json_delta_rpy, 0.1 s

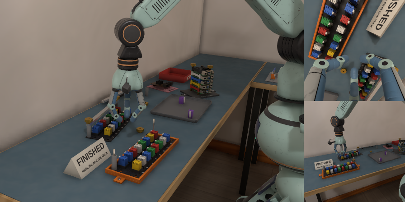R 409 342 96, 0 1 -100, 100 -2 0, 27, tips 0 -22 146, 19 11 147, -19 11 147. Base. Camera -42 1105 465, 41 -85 -34, -89 -45 5

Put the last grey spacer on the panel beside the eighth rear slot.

{"arm": {"position": {"x": 9.4, "y": -26.1, "z": 0.0}, "rotation": {"roll": -0.1, "pitch": -0.1, "yaw": 0.4}}}
